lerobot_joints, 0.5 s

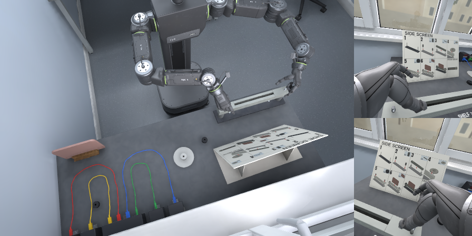R joints 91 14 -86 84 56 -59 92, 610 101 179, 5 49 -87, 100 -6 3, 45, tips 13 0 105, 12 79 106, 5 37 62, -8 34 55, -18 33 50. L joints 77 72 -75 76 125 -47 12, 600 382 170, 9 -73 -68, -99 -13 1, 43, tips 13 -1 104, 13 -77 105, 5 -37 62, -8 -33 55, -18 -33 50. Torso joints 600. Base. Camera 983 -223 1135, -38 5 -92, 28 96 -6
{"right_j1.pos": 90.7, "right_j2.pos": 14.0, "right_j3.pos": -86.3, "right_j4.pos": 84.1, "right_j5.pos": 55.9, "right_j6.pos": -59.5, "right_j7.pos": 91.9, "right_grip.pos": 56, "right_thumb_x.pos": 13.0, "right_thumb_y.pos": 0.0, "right_thumb_z.pos": 104.6, "right_index_x.pos": 12.2, "right_index_y.pos": 78.9, "right_index_z.pos": 105.7, "right_middle_x.pos": 5.3, "right_middle_y.pos": 36.7, "right_middle_z.pos": 62.2, "right_ring_x.pos": -8.1, "right_ring_y.pos": 34.1, "right_ring_z.pos": 55.4, "right_little_x.pos": -18.0, "right_little_y.pos": 33.0, "right_little_z.pos": 50.1, "left_j1.pos": 76.6, "left_j2.pos": 71.6, "left_j3.pos": -74.7, "left_j4.pos": 75.5, "left_j5.pos": 125.1, "left_j6.pos": -47.0, "left_j7.pos": 11.8, "left_grip.pos": 54, "left_thumb_x.pos": 12.9, "left_thumb_y.pos": -0.9, "left_thumb_z.pos": 104.4, "left_index_x.pos": 12.5, "left_index_y.pos": -77.1, "left_index_z.pos": 105.3, "left_middle_x.pos": 5.3, "left_middle_y.pos": -36.8, "left_middle_z.pos": 62.1, "left_ring_x.pos": -8.0, "left_ring_y.pos": -33.4, "left_ring_z.pos": 55.3, "left_little_x.pos": -17.6, "left_little_y.pos": -32.7, "left_little_z.pos": 49.9, "t1.pos": 599.8, "forward.pos": 0.0, "left.pos": 0.0, "turn_left.pos": 0.0}

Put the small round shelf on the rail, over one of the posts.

{"right_j1.pos": 83.5, "right_j2.pos": 32.4, "right_j3.pos": -85.5, "right_j4.pos": 87.8, "right_j5.pos": 53.4, "right_j6.pos": -46.7, "right_j7.pos": 91.2, "right_grip.pos": 56, "right_thumb_x.pos": 12.9, "right_thumb_y.pos": 0.1, "right_thumb_z.pos": 104.6, "right_index_x.pos": 12.2, "right_index_y.pos": 79.2, "right_index_z.pos": 105.7, "right_middle_x.pos": 5.4, "right_middle_y.pos": 36.7, "right_middle_z.pos": 62.3, "right_ring_x.pos": -8.1, "right_ring_y.pos": 34.1, "right_ring_z.pos": 54.9, "right_little_x.pos": -17.9, "right_little_y.pos": 33.0, "right_little_z.pos": 50.1, "left_j1.pos": 88.1, "left_j2.pos": 63.5, "left_j3.pos": -88.9, "left_j4.pos": 97.9, "left_j5.pos": 74.5, "left_j6.pos": -38.2, "left_j7.pos": 76.2, "left_grip.pos": 54, "left_thumb_x.pos": 12.9, "left_thumb_y.pos": -1.0, "left_thumb_z.pos": 104.4, "left_index_x.pos": 12.6, "left_index_y.pos": -76.8, "left_index_z.pos": 105.3, "left_middle_x.pos": 5.3, "left_middle_y.pos": -36.9, "left_middle_z.pos": 61.6, "left_ring_x.pos": -8.0, "left_ring_y.pos": -33.4, "left_ring_z.pos": 55.3, "left_little_x.pos": -17.4, "left_little_y.pos": -32.7, "left_little_z.pos": 50.1, "t1.pos": 598.4, "forward.pos": 0.0, "left.pos": 0.2, "turn_left.pos": 0.0}
